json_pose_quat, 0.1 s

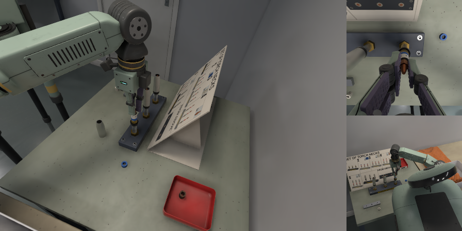R 648 103 153, 0 0 -100, 19 -98 0, 10. Base. Camera 899 -192 526, -26 65 -71, 86 49 14
{"arm": {"position": [0.648, 0.103, 0.153], "rotation": [0.002, -0.995, -0.095, 0.000], "gripper": 0.010}, "base": [0.000, 0.000, 0.000]}

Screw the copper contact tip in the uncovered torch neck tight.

{"arm": {"position": [0.648, 0.104, 0.153], "rotation": [0.002, -0.988, 0.155, -0.001], "gripper": 0.000}}
